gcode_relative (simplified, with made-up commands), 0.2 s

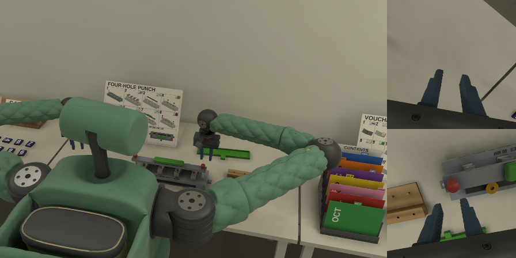R 687 -176 152, 3 0 -100, 0 100 0, 29. L 601 398 172, 0 0 -100, -34 94 0, 28. Base. Camera -670 -395 1296, 79 16 -59, 21 -98 2

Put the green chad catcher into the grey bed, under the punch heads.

T1 G91 G1 X44.2 Y-13.1 Z-12.3 A0.0 B-3.7 C1.0 S43.5
